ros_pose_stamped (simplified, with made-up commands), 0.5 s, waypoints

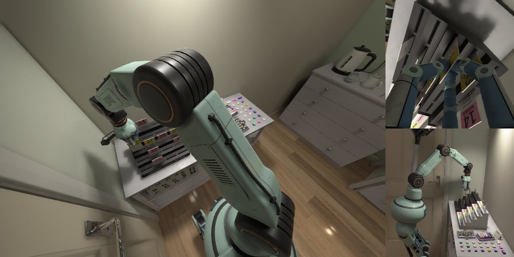R 481 265 982, 0 1 -100, 100 0 0, 1, tips 0 -9 145, 7 5 145, -6 5 145. Base. Head -29 52. Camera 38 174 1525, 54 -30 -79, -48 -88 0
pose: {position: {x: 0.4808, y: 0.2655, z: 0.9815}, orientation: {x: -0.708, y: -0.706, z: -0.003, w: 0.001}}
gripper: {position: 0.0005}
thumb: {thumb_x: 0.0000, thumb_y: -0.0089, thumb_z: 0.1454}
index: {index_x: 0.0065, index_y: 0.0046, index_z: 0.1448}
middle: {middle_x: -0.0064, middle_y: 0.0046, middle_z: 0.1445}
base: {forward: 0.0000, left: 0.0000, turn_left: 0.000}
head: {pan: -0.503, tilt: 0.904}

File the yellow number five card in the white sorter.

pose: {position: {x: 0.4724, y: 0.2280, z: 1.0753}, orientation: {x: -0.708, y: -0.706, z: -0.004, w: -0.002}}
gripper: {position: 0.0000}
thumb: {thumb_x: 0.0000, thumb_y: -0.0021, thumb_z: 0.1419}
index: {index_x: 0.0005, index_y: -0.0001, index_z: 0.1408}
middle: {middle_x: -0.0003, middle_y: -0.0001, middle_z: 0.1406}
base: {forward: 0.0002, left: 0.0004, turn_left: -0.001}
head: {pan: -0.502, tilt: 0.904}
